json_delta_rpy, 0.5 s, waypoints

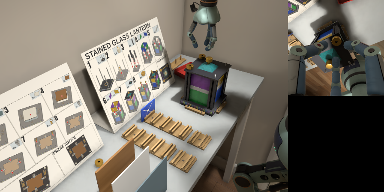R 372 -107 1003, 0 0 -100, -93 -38 0, 38, tips 0 -27 147, 23 14 147, -23 13 147. Base. Camera 158 774 1396, 39 -71 -58, -89 -46 -3

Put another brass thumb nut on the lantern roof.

{"arm": {"position": {"x": -2.6, "y": 71.3, "z": 5.3}, "rotation": {"roll": -0.1, "pitch": 0.2, "yaw": 3.9}, "grip": 0.26, "thumb": {"thumb_x": 0.0, "thumb_y": -0.1, "thumb_z": 0.0}, "index": {"index_x": 0.1, "index_y": 0.2, "index_z": 0.0}, "middle": {"middle_x": -0.7, "middle_y": 0.2, "middle_z": -0.4}}, "base": {"forward": 0.0, "left": 0.1, "turn_left": 0.0}}
